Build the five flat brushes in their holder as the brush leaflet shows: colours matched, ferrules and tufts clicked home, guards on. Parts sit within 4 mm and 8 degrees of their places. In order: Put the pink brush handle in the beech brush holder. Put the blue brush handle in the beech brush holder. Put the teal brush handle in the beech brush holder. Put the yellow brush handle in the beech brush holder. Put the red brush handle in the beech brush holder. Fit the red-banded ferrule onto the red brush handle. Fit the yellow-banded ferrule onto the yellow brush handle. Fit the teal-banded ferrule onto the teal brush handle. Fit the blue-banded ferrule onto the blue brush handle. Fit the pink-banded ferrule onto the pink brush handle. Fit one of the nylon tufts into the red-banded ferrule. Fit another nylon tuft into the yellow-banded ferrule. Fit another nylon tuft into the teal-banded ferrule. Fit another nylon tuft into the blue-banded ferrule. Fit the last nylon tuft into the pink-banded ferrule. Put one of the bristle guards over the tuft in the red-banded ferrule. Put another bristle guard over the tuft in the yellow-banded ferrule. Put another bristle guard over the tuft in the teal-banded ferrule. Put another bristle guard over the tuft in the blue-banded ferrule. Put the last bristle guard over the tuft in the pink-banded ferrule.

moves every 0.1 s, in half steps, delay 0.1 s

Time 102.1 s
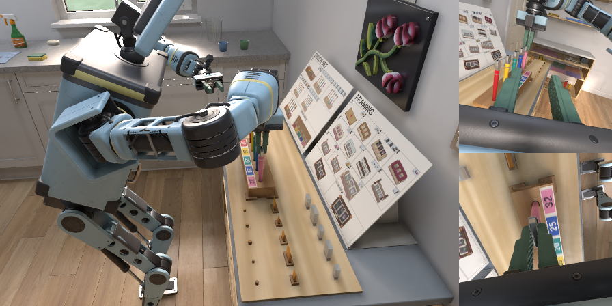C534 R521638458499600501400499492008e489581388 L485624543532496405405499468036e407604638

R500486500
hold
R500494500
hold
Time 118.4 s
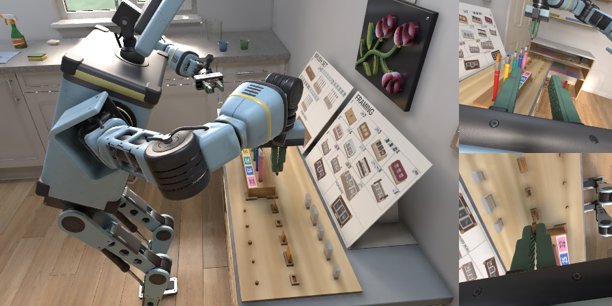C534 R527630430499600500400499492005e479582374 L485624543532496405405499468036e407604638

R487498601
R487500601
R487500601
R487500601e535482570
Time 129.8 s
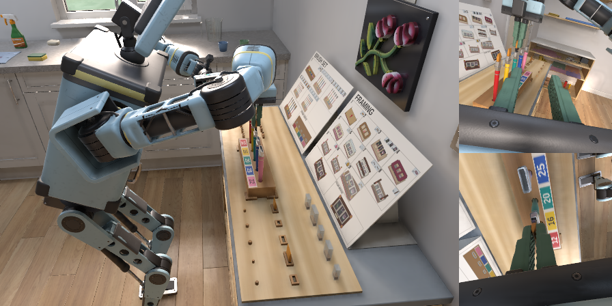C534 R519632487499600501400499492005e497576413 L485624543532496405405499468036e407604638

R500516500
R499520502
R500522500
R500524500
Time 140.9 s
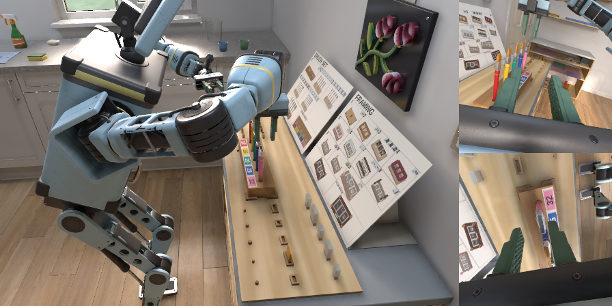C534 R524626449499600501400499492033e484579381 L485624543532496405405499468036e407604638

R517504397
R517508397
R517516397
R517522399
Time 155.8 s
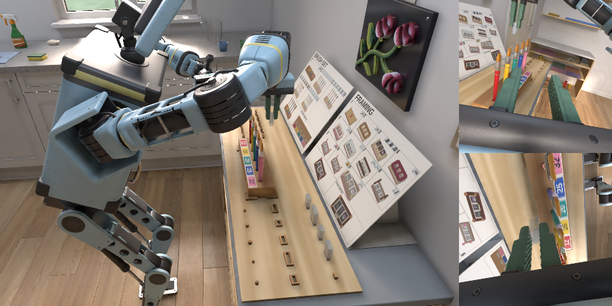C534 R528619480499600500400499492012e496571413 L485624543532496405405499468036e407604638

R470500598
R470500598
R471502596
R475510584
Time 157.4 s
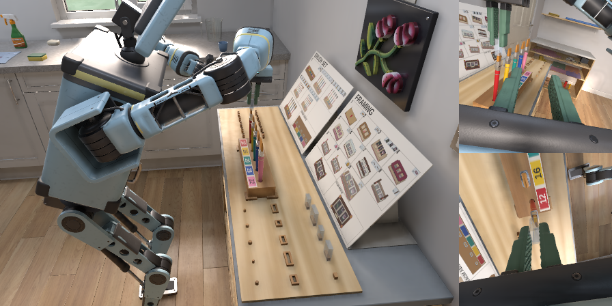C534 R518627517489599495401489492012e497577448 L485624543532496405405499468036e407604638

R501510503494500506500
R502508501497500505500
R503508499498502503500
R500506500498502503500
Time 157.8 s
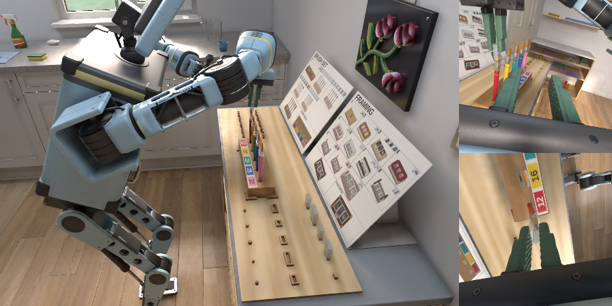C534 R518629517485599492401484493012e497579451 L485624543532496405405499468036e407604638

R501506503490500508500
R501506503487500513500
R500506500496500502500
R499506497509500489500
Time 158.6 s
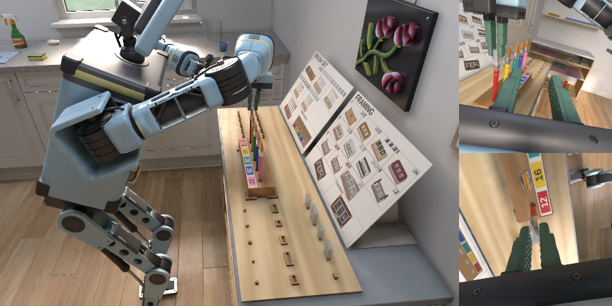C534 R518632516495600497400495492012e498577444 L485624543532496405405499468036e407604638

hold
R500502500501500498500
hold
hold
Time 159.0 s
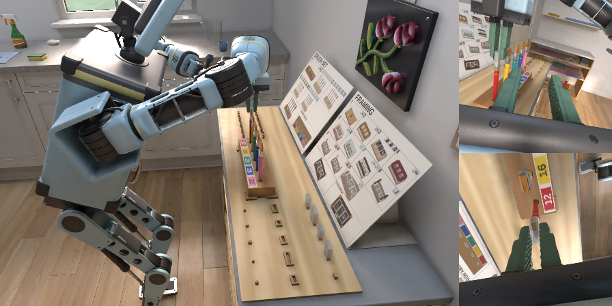C534 R517633516499600500400499492012e498576442 L485624543532496405405499468036e407604638

R500502500500500500521
hold
hold
hold
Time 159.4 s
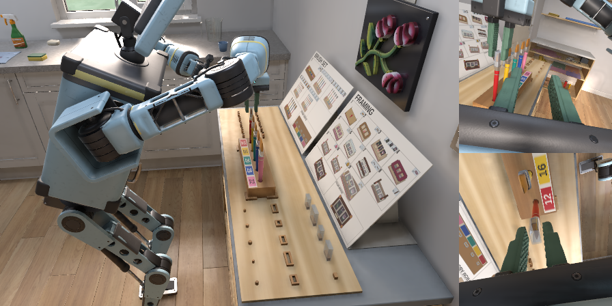C534 R517634516499600500400499492033e498576442 L485624543532496405405499468036e407604638

R500496500
R500474500
R503454492
R514458459
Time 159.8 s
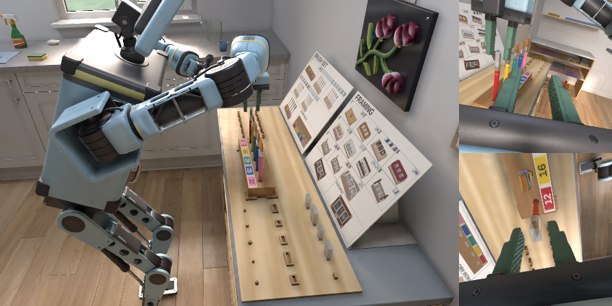C534 R517630516499600500400499492033e497574441 L485624543532496405405499468036e407604638

R528474423
R536488404
R538496401
R537500402e495502419
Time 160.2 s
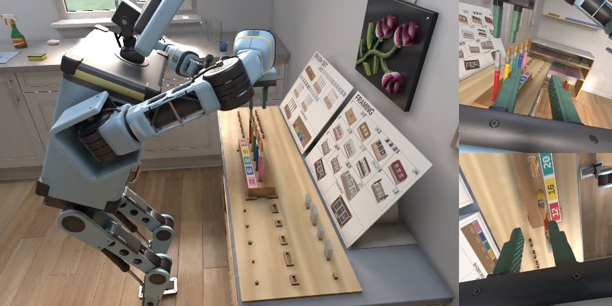C534 R524625499499600501400499492033e498573424 L485624543532496405405499468036e407604638

R537502402e490502420
R535500401
R536500400
R538500401
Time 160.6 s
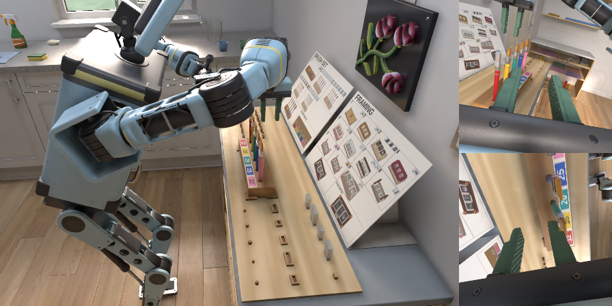C534 R531625477499600501400499492033e495575407 L485624543532496405405499468036e407604638

R537500402
R537500402
R538500401e476508444
R538502401e478506453
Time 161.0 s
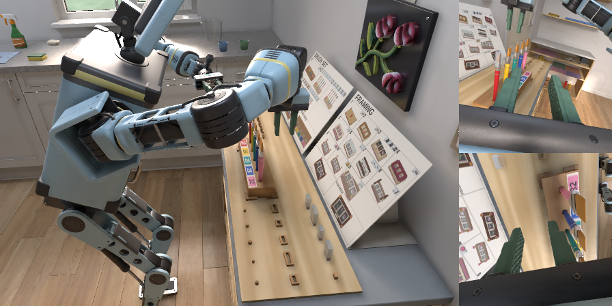C534 R540625455499600501400499492033e491578394 L485624543532496405405499468036e407604638

R537502402
R537510402
R537518402
R535532406
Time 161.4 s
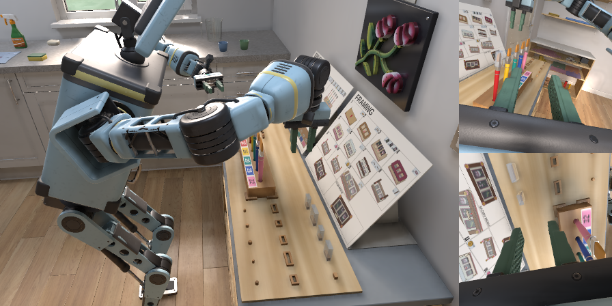C534 R547627433499600501400499492033e487582385 L485624543532496405405499468036e407604638

R533544412
R528562423
R525574433e494532480
R519586448e498530484
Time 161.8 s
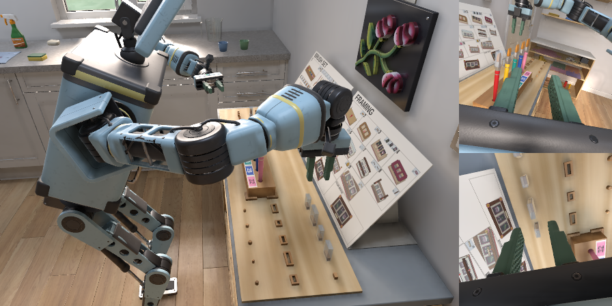C534 R554639414498600500400498492033e486589379 L485624543532496405405499468036e407604638

R514592464
R507590481
R505572492
R502554497
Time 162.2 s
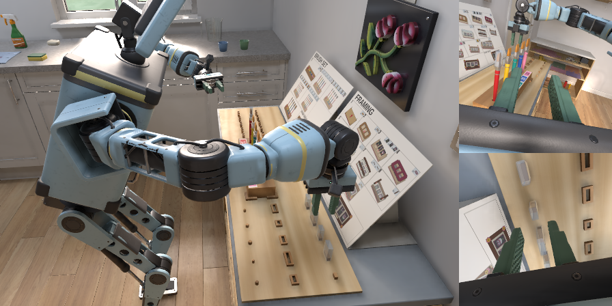C534 R556658407498600500400498492033e486596378 L485624543532496405405499468036e407604638

R501534498
R500516500
hold
hold
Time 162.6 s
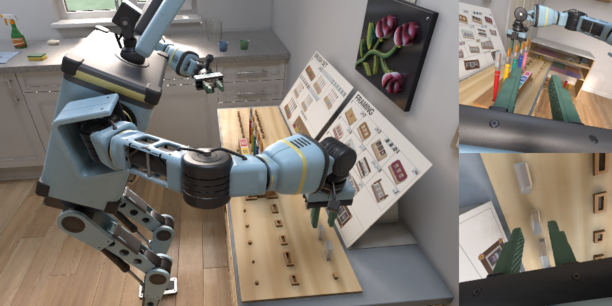C534 R556664406499600500400499492033e486599378 L485624543532496405405499468036e407604638

hold
R500514500
R499526502
R499528502
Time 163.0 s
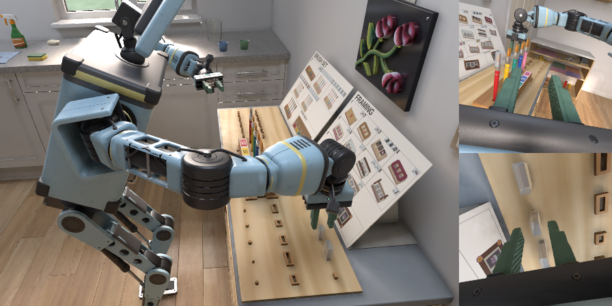C534 R556667407499600500400499492033e487600378 L485624543532496405405499468036e407604638

R500520500
R500514500
R500506500
R500502500
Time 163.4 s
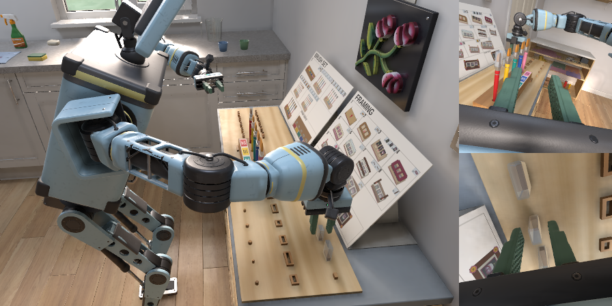C534 R556670407499600500400499492033e487601378 L485624543532496405405499468036e407604638

R500500500500500500467
hold
R500500500
hold
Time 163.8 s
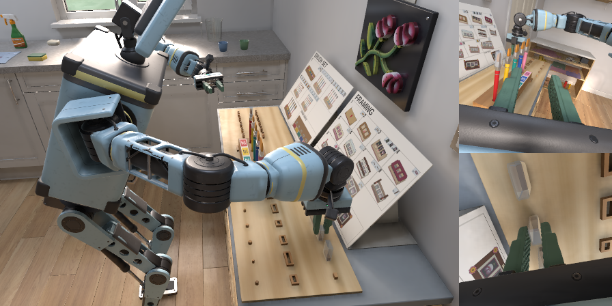C534 R556671407499600500400499492012e487601378 L485624543532496405405499468036e407604638

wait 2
R500496500
R500476500
R499450502
R498420503
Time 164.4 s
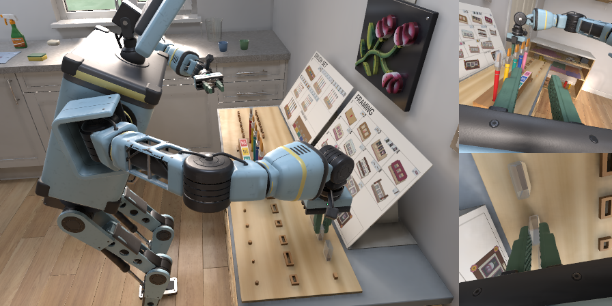C534 R556667407499600500400499492012e486599378 L485624543532496405405499468036e407604638

R497402508e496456502
R493396515e497450505
R489396524e496450509
R484402535
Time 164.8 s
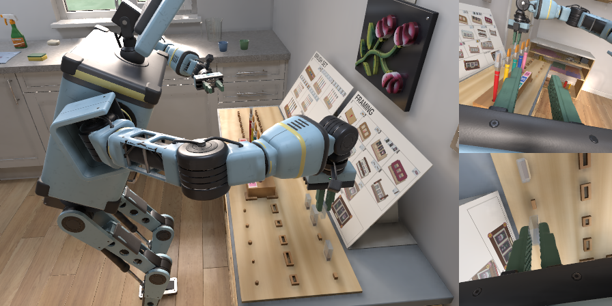C534 R555646409499600500400499492012e485589379 L485624543532496405405499468036e407604638

R480406549
R474422562
R468432575502500501500
R464448586
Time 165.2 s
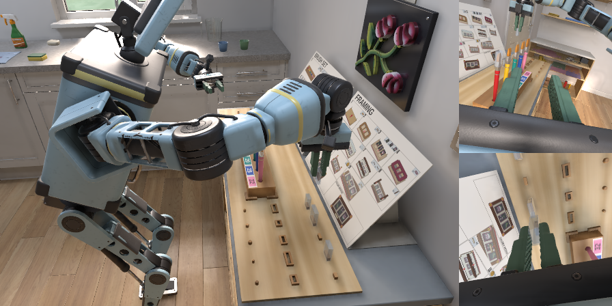C534 R551626421499600500400499492012e486581383 L485624543532496405405499468036e407604638

R462464592
R460480595e512476534
R460490598e514480538
R459496600e518482545
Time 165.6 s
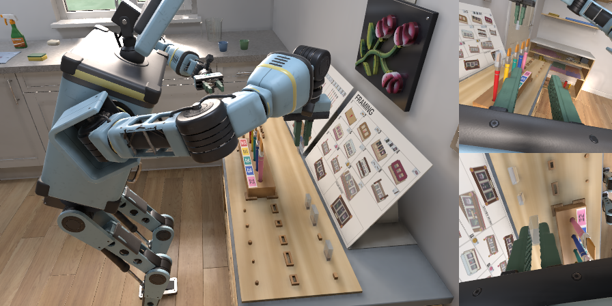C534 R542619442499600501400499492012e489576390 L485624543532496405405499468036e407604638

R459500600
R458500599
R457500600
R458500602
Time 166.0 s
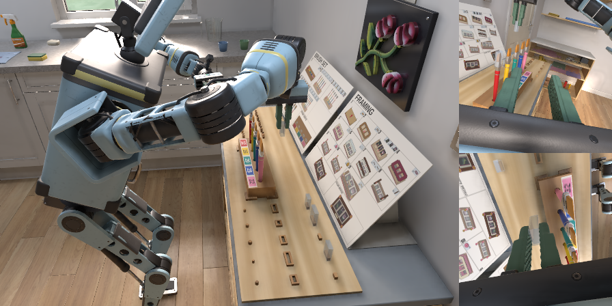C534 R533618464499600501400499492012e493573402 L485624543532496405405499468036e407604638

R459500600e513482568
R459500597
R459500597
R464508586
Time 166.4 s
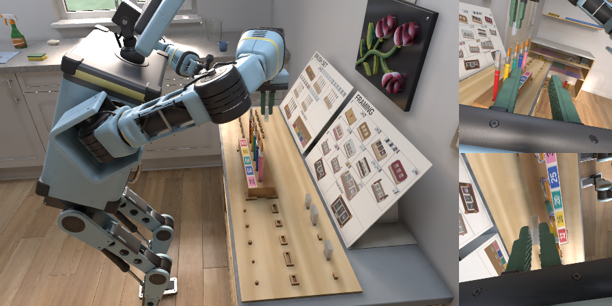C534 R524618487499600501400499492012e496570418 L485624543532496405405499468036e407604638

R471516571
R480516549
R488512530
R494508513
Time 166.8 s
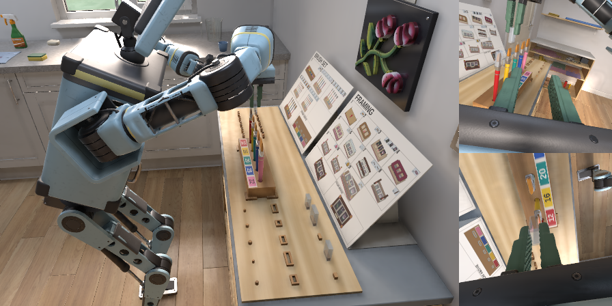C534 R518621501499600501400499492012e497570427 L485624543532496405405499468036e407604638

hold
hold
hold
R502506501497500505500
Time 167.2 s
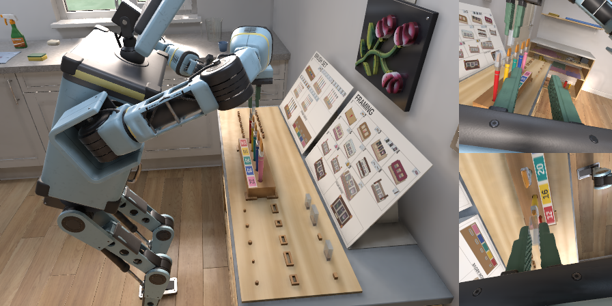C534 R518622502499600501400499492012e497571427 L485624543532496405405499468036e407604638

R504514500493498510500
R504520500492498512500
R503522502493500510500
R503520502493500507500
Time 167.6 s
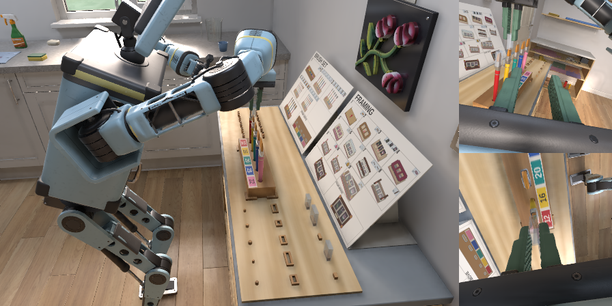C534 R519626502491600496401491492012e498574432 L485624543532496405405499468036e407604638

R503516502493500507500
R502512504
R502510501498502503500
R500506500498500503500
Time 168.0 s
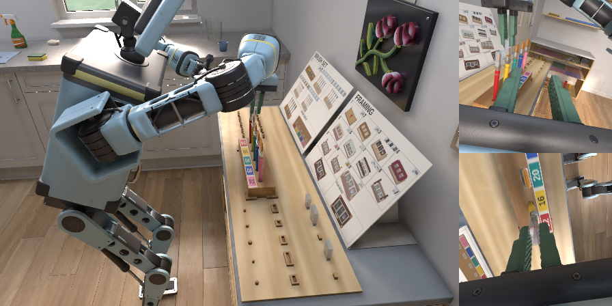C534 R519629502487599493401486493012e499576435 L485624543532496405405499468036e407604638

R500506500497500505500
R501506503492502509500
R502506504489502510500
R502506501496500502500
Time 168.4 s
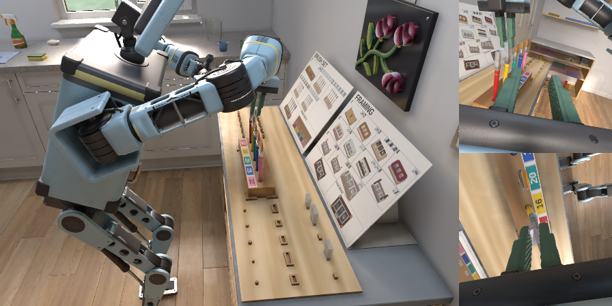C534 R519630503481597488402480494012e499578439 L485624543532496405405499468036e407604638

R498506496507498490500
R495508492515498481500e497480453
R493510493518500476500e496482443
R493510496515500481500e497490453
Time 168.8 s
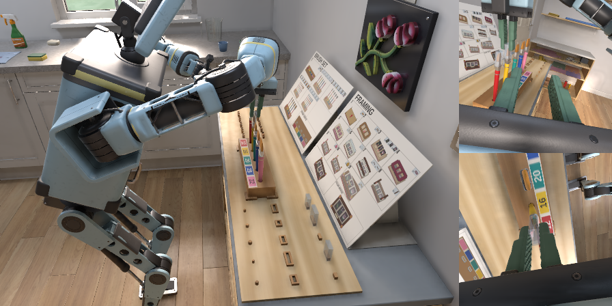C534 R519632502494600496401493492012e499575431 L485624543532496405405499468036e407604638

R496508500510500488500
hold
R500502500
hold
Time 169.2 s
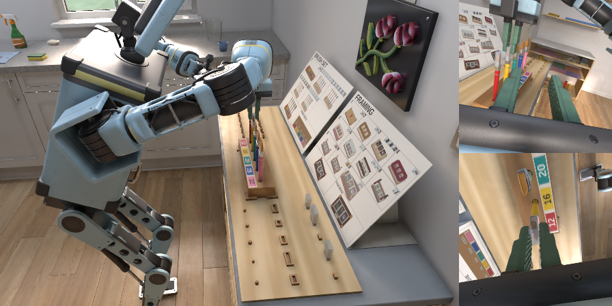C534 R518633502499600500400499492012e498574427 L485624543532496405405499468036e407604638

hold
R500500500502500501521
hold
R500500500500500500500
R500500500
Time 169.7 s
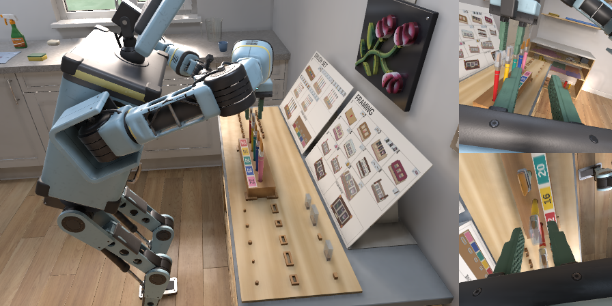C534 R518633502499600501400499492033e498574427 L485624543532496405405499468036e407604638

R501488498
R502464497
R515456476
R534470443
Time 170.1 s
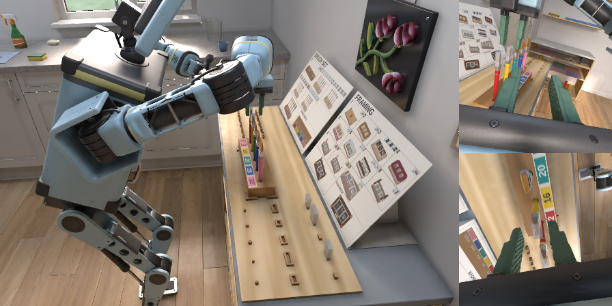C534 R519627500499600501400499492033e497572426 L485624543532496405405499468036e407604638

R549486417
R552494408
R552498408
R553500410e489506443
